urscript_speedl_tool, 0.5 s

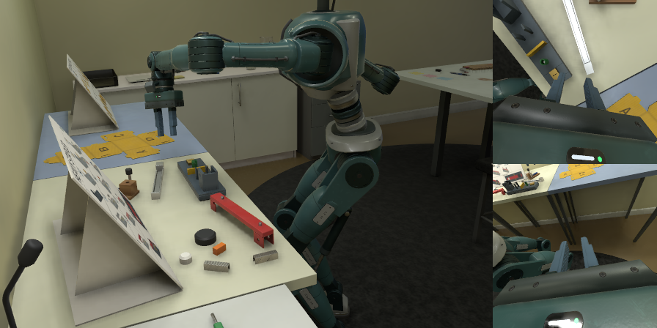R 243 399 1856, -76 47 -46, -52 0 86, 25. L -255 403 1291, 3 96 -26, -89 15 43, 36. Base. Camera 524, -1 37 93, 100 4 0

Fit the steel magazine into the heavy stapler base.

speedl(in_tool([0.000, 0.000, 0.000, 0.00, 0.00, 0.00]), a=5) # right
rq_move(197) # right
speedl(in_tool([0.085, -0.009, 0.101, 0.05, 0.10, -0.65]), a=5) # left
rq_move(171) # left
set_base([0.000, 0.000, 0.000])
